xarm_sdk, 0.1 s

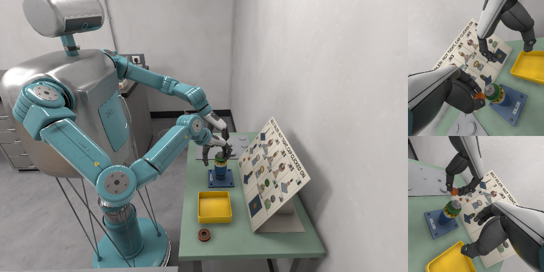R 518 -103 1019, 1 1 -100, 89 46 1, 64, tips 15 7 124, 21 86 125, 4 86 125. L 533 25 1017, 0 0 -100, -92 39 0, 15, tips 14 -31 124, 20 -61 125, 4 -61 126. Base. Camera 482 -778 1552, -1 85 -53, 100 -1 -3
right.set_servo_cartesian([518.4, -103.4, 1018.6, 179.4, -0.3, 117.3])
right.set_gripper_position(570)
right.move_thumb(15.0, 7.0, 124.3)
right.move_index(20.9, 86.4, 125.3)
right.move_middle(4.3, 86.2, 124.9)
left.set_servo_cartesian([533.0, 25.2, 1017.4, 179.8, 0.1, -113.0])
left.set_gripper_position(136)
left.move_thumb(14.5, -30.7, 123.9)
left.move_index(20.4, -61.3, 125.2)
left.move_middle(3.6, -60.9, 125.6)
base.move(0.0, 0.0, 0.0)

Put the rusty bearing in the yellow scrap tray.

right.set_servo_cartesian([504.5, -154.1, 1010.6, 179.8, 0.0, 113.3])
right.set_gripper_position(573)
right.move_thumb(15.2, 7.0, 124.3)
right.move_index(20.5, 86.2, 125.3)
right.move_middle(4.3, 86.0, 124.9)
left.set_servo_cartesian([545.3, 1.5, 1011.4, 180.1, 0.2, -113.0])
left.set_gripper_position(7)
left.move_thumb(16.6, -54.5, 114.9)
left.move_index(20.0, -43.0, 117.9)
left.move_middle(4.8, -53.5, 122.3)
base.move(0.0, -0.1, 0.0)
